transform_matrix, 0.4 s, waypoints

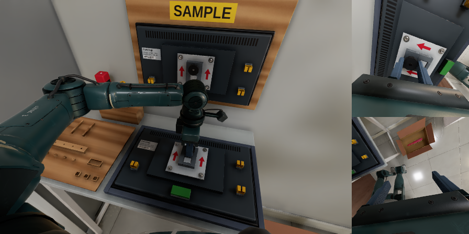R 305 -325 317, 0 0 -100, 0 -100 0, 110. L 444 134 93, -1 -1 -100, -96 -27 1, 34. Base. Head 24 41. Camera 106 34 536, 69 31 -66, 41 -91 0
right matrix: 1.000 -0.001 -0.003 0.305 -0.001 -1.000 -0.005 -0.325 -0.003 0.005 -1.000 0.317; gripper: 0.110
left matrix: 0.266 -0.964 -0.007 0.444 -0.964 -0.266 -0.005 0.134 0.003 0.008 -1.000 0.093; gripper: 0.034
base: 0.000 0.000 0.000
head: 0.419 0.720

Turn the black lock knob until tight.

right matrix: 1.000 -0.001 0.000 0.305 -0.001 -1.000 0.001 -0.325 0.000 -0.001 -1.000 0.317
left matrix: -0.242 -0.970 -0.009 0.445 -0.970 0.242 -0.001 0.134 0.004 0.008 -1.000 0.094; gripper: 0.029
